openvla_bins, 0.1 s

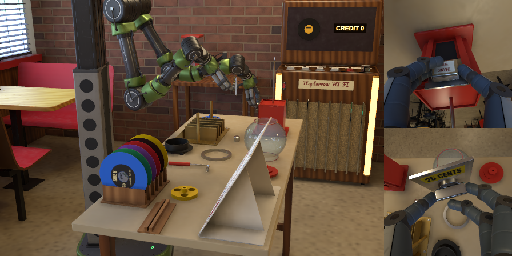R 151 -173 1902, 64 73 23, -12 39 -91, 27, tips 0 -25 145, 12 33 146, -12 6 140. L 325 -123 2318, 32 93 19, 48 -33 81, 29, tips 0 23 144, 12 -15 144, -12 -31 148. Base. Camera 690, -2 -96 -28

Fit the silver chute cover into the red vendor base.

128 128 128 128 128 128 25 128 128 128 128 128 128 128 128 128 128 135 130 128 128 128 28 128 128 128 128 128 128 128 128 128 128 128 128
